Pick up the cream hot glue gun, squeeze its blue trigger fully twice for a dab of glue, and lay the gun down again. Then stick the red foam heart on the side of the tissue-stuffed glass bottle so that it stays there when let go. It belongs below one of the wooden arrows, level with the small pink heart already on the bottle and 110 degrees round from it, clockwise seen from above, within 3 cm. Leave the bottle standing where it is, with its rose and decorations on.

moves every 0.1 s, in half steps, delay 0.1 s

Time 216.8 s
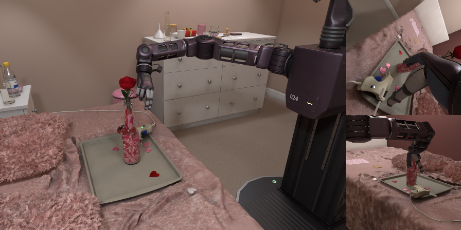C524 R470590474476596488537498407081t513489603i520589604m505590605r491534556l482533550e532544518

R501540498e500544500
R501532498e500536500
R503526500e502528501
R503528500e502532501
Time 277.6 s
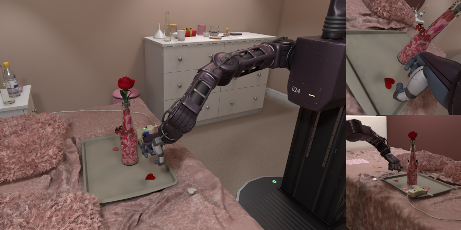C524 R482613408493600495430498571022t514515591i513563592m505537562r491534555l482533550e538550447

R500550500e503550497
R500538500e500540500
R501518498e499522504
hold
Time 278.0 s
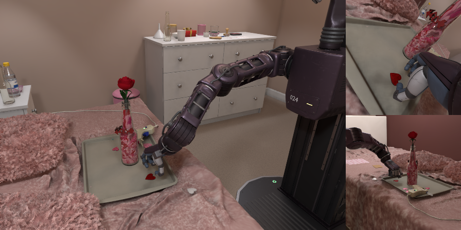C524 R482622408493600495430498571022t514515591i513563592m505537562r491534555l482533550e538558447

hold
hold
hold
hold
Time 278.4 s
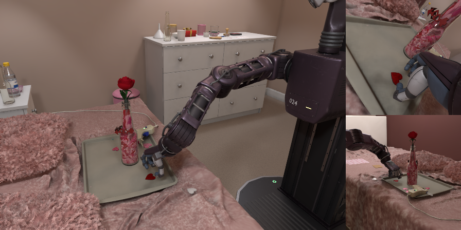C524 R482622408493600495430498571022t514515591i513563592m505537562r491534555l482533550e538558447

R503510500
R503522500
R503524500
R501518498
R501510498e504520498
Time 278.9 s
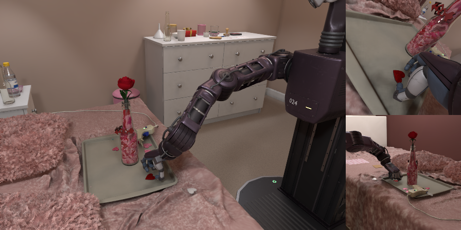C524 R482626408493600495430498571022t514515591i513563592m505537562r491534555l482533550e539561446

R501506498
R502504501
hold
hold
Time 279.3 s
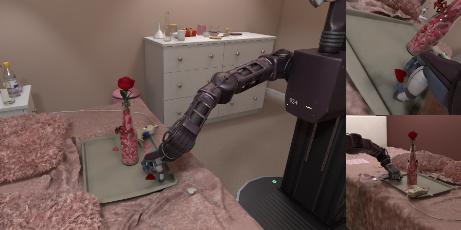C524 R482627408492600495430498571022t514515590i514563592m505537562r491534555l482533550e540563447

R500504500t501505500i501495500
R500504497
Ri500495500
R501502498i500499500
Rt500499500i500498499
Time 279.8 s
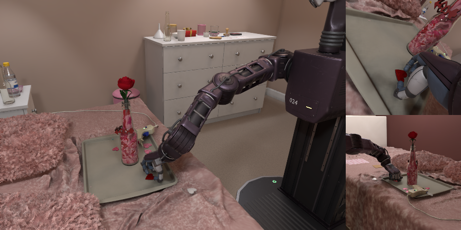C524 R482627408492600495430498571017t514519590i514560591m505537562r491534555l482533550e540564446

Rt500503499i501494498m500500498r500500498l500500499
Rt500507498i501490496m500500497l501500498
Rt501509498i502489496r500500497
Rt501510498i502488496m500500497l501501498
Rr500500498l501500498
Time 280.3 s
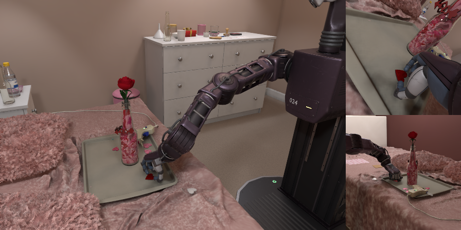C524 R482627408493600495430498571017t514519590i514559591m505537559r491534553l482533548e540564446

Rt501510497m500500497r500500498l500500498
Rr500500498l500500498
hold
R503502500497500495500m500500498r500500498l500501498
R503502500487500487500
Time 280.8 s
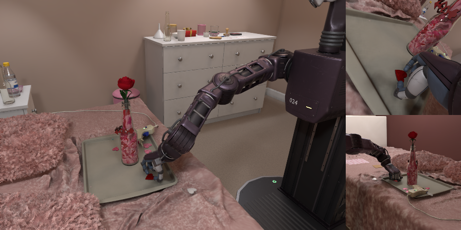C524 R482627408493600495430499571017t514519590i514559592m505537556r492534550l482534545e540563446

R502500501479500481500
R502498501476500476500t501511496m500500498r500501498l500501499
R500498500481500479500
R501500498489500488500
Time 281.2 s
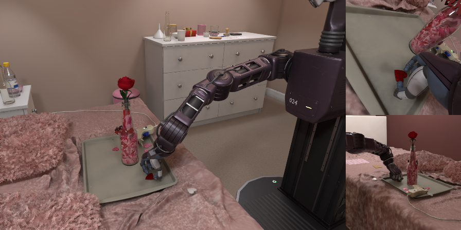C524 R482626408507598481431518570015t514520591i514557591m505537554r492535548l482535543e536562451

hold
Rt500495502i499507503m500500509r500499508l501498507
Rt499493503i498510505
hold
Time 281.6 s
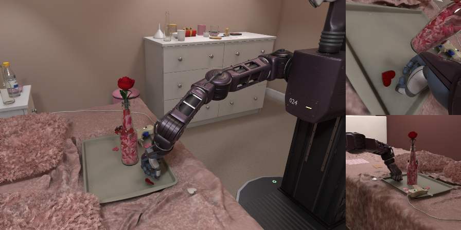C524 R482626407508598480431521570008t515525589i515554590m505536560r492534554l482533548e536562452

Ri499505502
R501500498i499504502
Ri499504502
hold
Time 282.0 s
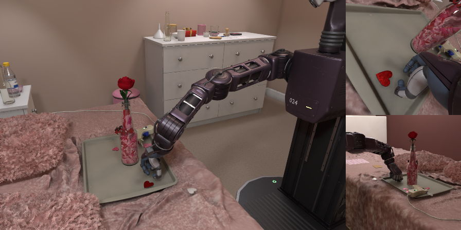C524 R482626407508598480431520570012t514522590i514556591m505537562r492534556l482533550e536562452

R502500501i499504501
hold
Rt500498500i499506501
R501492496502492501500t500492501i499511500
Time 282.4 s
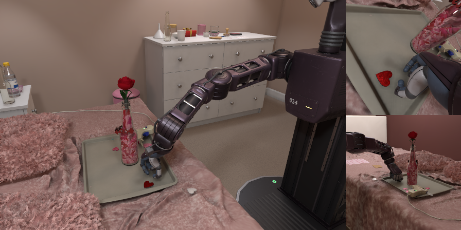C524 R482626407508598480431520570014t514522590i514558592m505537562r492534556l482533550e536562452

R499478489505484504500i498512500
R497476482509474508500i499506500
R498482480511466509500i500498500
R499494482512462510500
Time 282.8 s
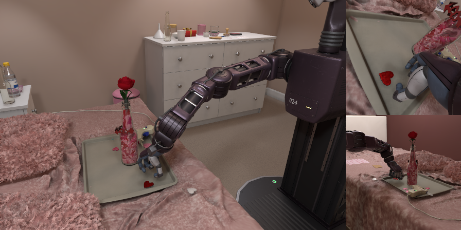C524 R481622405507599486420514559026t514514591i513568592m505537562r492534556l482533550e536560451

R498498483511462509500t500500499i501496499
R499500482510462510500
R499500482511462512500i500499500
R501504483511464512500
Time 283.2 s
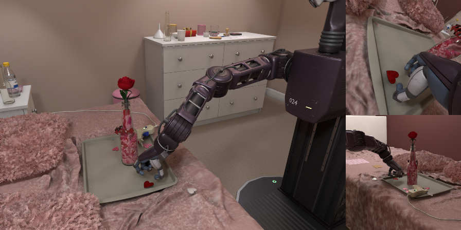C524 R480622402503600495407505537024t514514590i514564591m505537562r492534556l482533550e536559452

R501512483511468509500
R502518488506478505500
R501518493
R501514498
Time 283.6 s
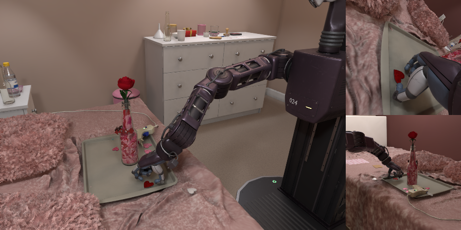C524 R480625399499600500402499522024t514514590i513564592m505537562r492534556l482533550e536561451

R501510498
R502506501
hold
R502504501
hold
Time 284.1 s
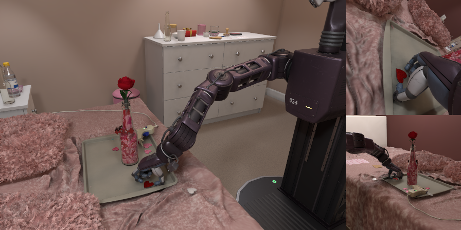C524 R480627399499600500402499522024t514514590i513564591m505537562r492534556l482533550e537562451

R503504500
Rt500501501
Ri500501501
Rt500504501i500496501
Rt500504500
Rt500504500i500495500
Ri500496500
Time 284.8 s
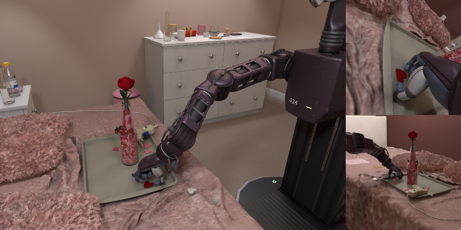C524 R480627399499600500402499522019t514517590i514561591m505537562r492534556l482533550e537562451

Rt500500499i500499500
Rt500502499i500498499m500500498r500500498l500500498
Rm500500497
Rt500503500i500496500r500500497l500500498
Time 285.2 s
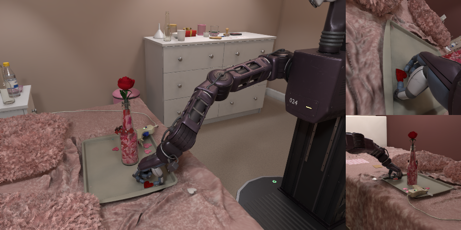C524 R480627399499600500402499522017t514518590i514558590m505537561r492534555l482533549e537562451

Rt501503500m500500497l500500498
Rt501504499i501494499r500500498
Rm500500497r500500498l501501498
hold
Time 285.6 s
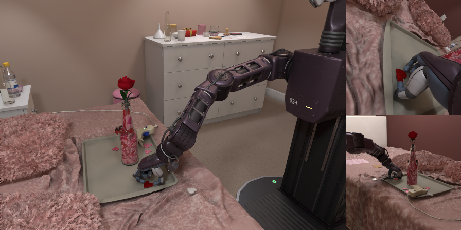C524 R480627399499600500402499522017t514519590i514559591m505537557r492534551l482533546e537562451

Rm500500497r500500498l501501498
hold
Rm500500498r500500498l500500498
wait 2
R503500500504500514500m500501499r500501499l500501499
R503498500506500525500e500486497
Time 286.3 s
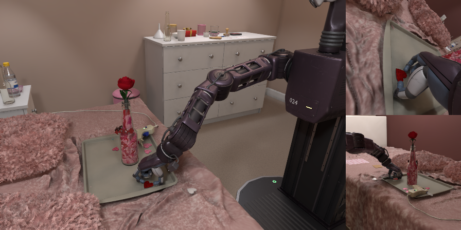C524 R480627399498600500402498522017t514519590i514559591m505537554r492534549l482534544e537562451

R503498500505500522500
hold
Rt500501501i499503502m500499509r500499508l501498507
Rt501501501i499504502
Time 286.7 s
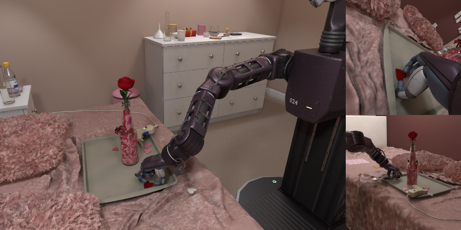C524 R481626399487599503403487521013t514520590i515553590m505538553r492535548l482535543e537560450

Rt501502501m500499507
hold
R503502500499500502500m500500501
hold
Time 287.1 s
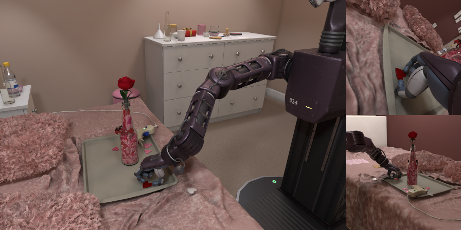C524 R480626399487599503403487521012t514522590i514557592m505536562r492534556l483533550e537560450

Rt500499501
R501500498
hold
Rt500498501
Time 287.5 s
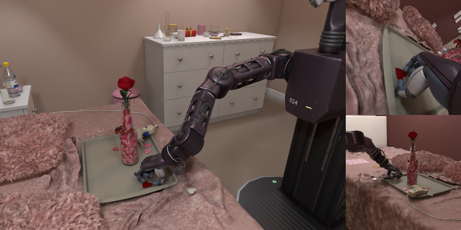C524 R480626399486599502403486521012t514522590i514557592m505537562r492534556l483533550e537560450

R503500500
hold
Rt501496501i500502500
R499498502498500490500t500491502i499506500
R496498502498500478500t500490502
R494498501498500478500t499491501
R497498500497500487500t499495499
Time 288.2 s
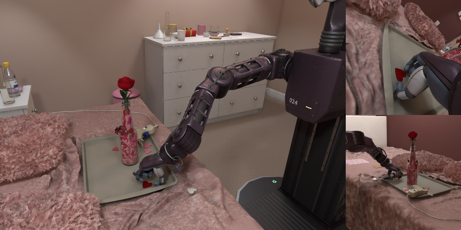C524 R480626399496600501402496521023t514514592i514562592m505537562r492534556l483533550e537561450

R500500500
R502502501t500503499
R503506500t500504500
Rt501504500
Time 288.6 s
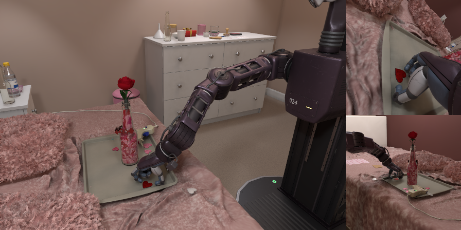C524 R480626399499600500402499521025t513513591i513563592m505537562r492534556l483533550e537561450

Rt500501500i500498500l499500500
Rt500504499i501494498m500500498r500500498l499500498
Rt500508498i501490497m500500497l500500498
Ri501493498r500500497l501500498
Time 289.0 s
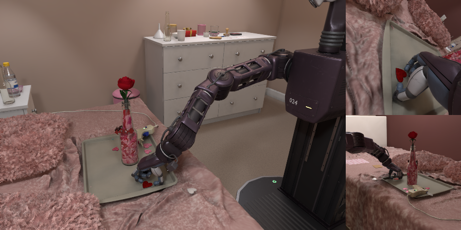C524 R480627400499600500402499521018t513518590i514560590m505537561r492534554l482533549e537561450

Rt500498501i499504501m500500502r500500501l500500501
Rt500498501i500500501
R501502498t500501500i500497500m500500501r500500501l500500501
Rt501503499i501495499m500500497r500500498l500501498
Rt501504499i501495499l501500498
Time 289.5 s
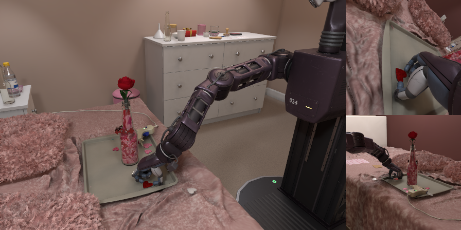C524 R480627399499600500402499521017t513518590i514559591m505537562r492534555l482533549e537562450

R503502500m500500497r500500497l501500498
Rt500504499i500495499m500500497l500500498
Ri500494499r500500498l500500498
Rt500505499i501493498m500500497r500500498l500500498
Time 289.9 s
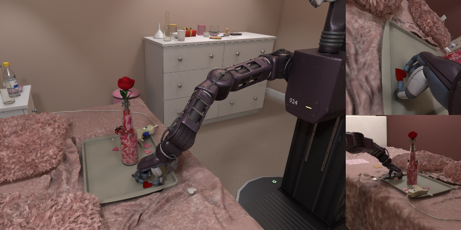C524 R480627399499600500402499521016t514519590i514559591m506537557r492534552l482533546e537561450

hold
Rm500500498r500500498l500501498
hold
Rm500501498r499501498
R502502501502490501500
R502502501502476501500
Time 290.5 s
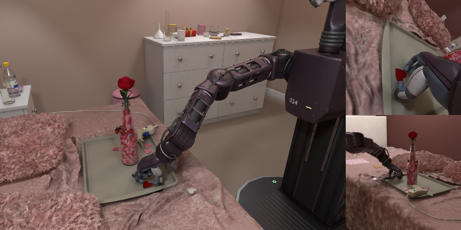C524 R480627399499600500402499521017t514519590i514559591m506537554r492534548l482534544e537561451

R502502501500466500500
R502502504500462500500
R502502507500460500500
R504502508500460500500
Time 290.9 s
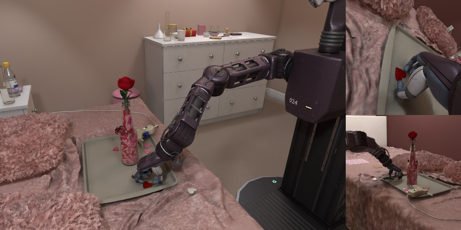C524 R480627400498600500400498498016t514520590i514558591m506538553r491534548l482534544e532559459

R504502508500472500500e488488531
Rt500505499i501493498r500501499l500501499
Rt501504499
Ri501495499r500501499
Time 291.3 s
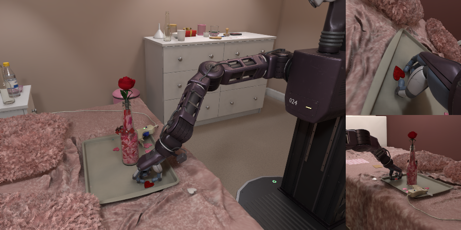C524 R480627401498600500402498483009t513524589i515554590m506538553r491535548l482535543e531557463

Rt501501500i500497500r500501499
Rt501499501r500501500l500500501
R503496500i500499501m500500501r500500501
R503492500t500497501i499503501m500499503r500500503
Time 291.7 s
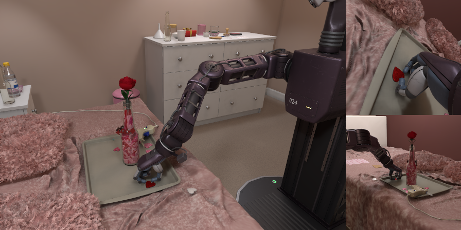C524 R480627401498600500402498483007t514525589i515552590m506538553r492536547l482535543e531557463

R501486498500504500500t500493502i499508501m500498506r500499503l501498503
R503488497500516500500t500492501i499510501m500499507r500499505l500498504
R505492497500528500500t499493501i499508500r500499503l500499503
R507498495500536500500m500501504
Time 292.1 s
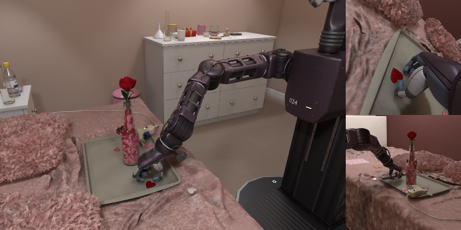C524 R480625401499600500401499489018t514518591i514560592m506536560r492535552l482533547e531557461

R507498495500538500500r500500502l501500501
R505498497500538500500l501500501
R505498497500538500500l500500501
R505498497502538501500r500500502l500500501
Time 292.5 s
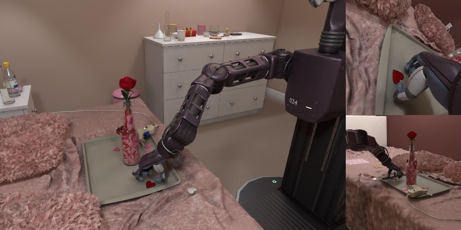C524 R481625400499600500401499515022t513516591i514563591m506537563r492534554l482533548e535559454

R505498497502534501500l500500501
R505504497
R504510498r500499500l500500501
R500510500
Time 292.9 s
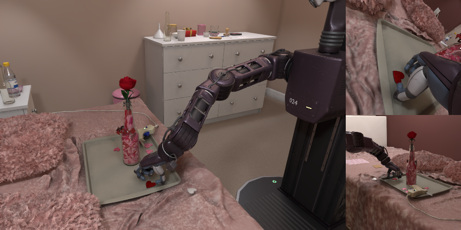C524 R482626400499600500406499533022t513515591i514563591m506537563r492534555l482533549e538562448

R500508500
R501504498500500500500
Rt501500500
hold
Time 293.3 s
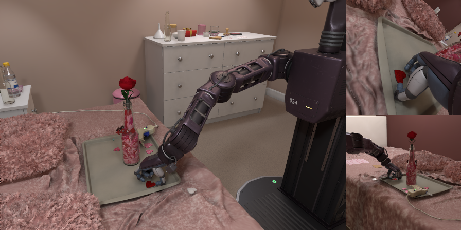C524 R481627400499600500406499533022t513516590i514563591m506537563r492533555l482533550e539563448

hold
R503502497t501505500i500496501
R504502495
R504502495500500500500t501503500i501496500e503512500
Rt500501500i500499500m500500499l501500500e502510501
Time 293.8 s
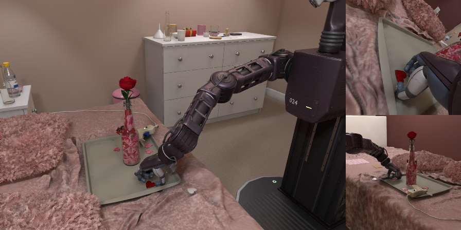C524 R482627399499600500406499533018t513518590i514560591m506537563r492533555l482533550e539563447

Rt500502499i500498499m500500497r500500498l501500498
Ri500499499
Rt501505499i501497499m500500497r500500497
Rm500500497l500500498
Rr500500498
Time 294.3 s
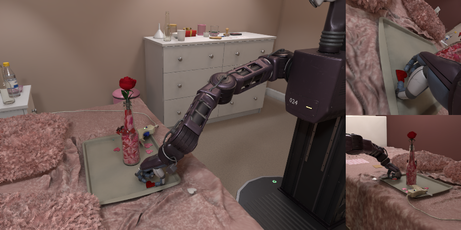C524 R482627399499600500406499533017t514519590i514559591m506537559r492533552l482533547e539564447

R500502500i500496499m500500497r500500498l500500498
Rr500500498l500500498
hold
Rm500500498r500501498l500501499
R500502500500500497500
R500502500498500493500
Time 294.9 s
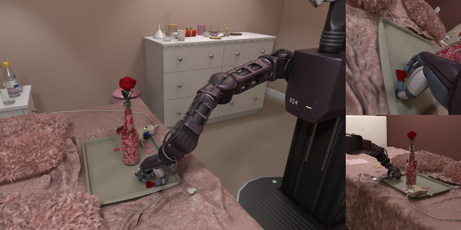C524 R482627399499600500406499533017t513519590i514559591m506537555r492534549l482534545e539564447

R500500500494500488500
R500500500494500485500
R500500500496500486500r500501499l500500499
hold
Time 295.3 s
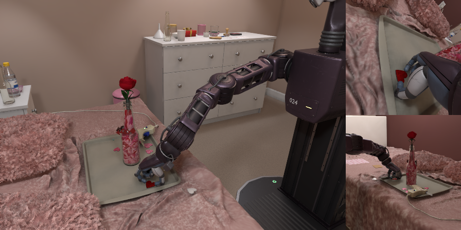C524 R482627399507600497406508533017t514519591i514559590m506537554r492534549l482534544e540564447

hold
hold
R500500500498500493500
R500500500496500489500
